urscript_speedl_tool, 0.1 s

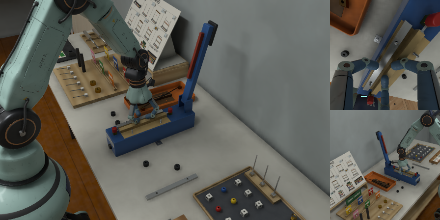R -89 776 927, 5 99 -9, 49 -11 -87, 31, tips 0 -23 133, 20 12 132, -21 12 132. Base. Camera 863, 0 62 78, 100 0 0

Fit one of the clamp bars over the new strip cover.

speedl(in_tool([0.000, 0.009, -0.097, -0.01, 0.01, -0.09]), a=5)
rq_move(196)
set_thumb([0.000, 0.000, 0.000])
set_index([0.000, 0.000, 0.000])
set_middle([0.000, 0.000, 0.000])
set_base([0.000, 0.000, 0.00])
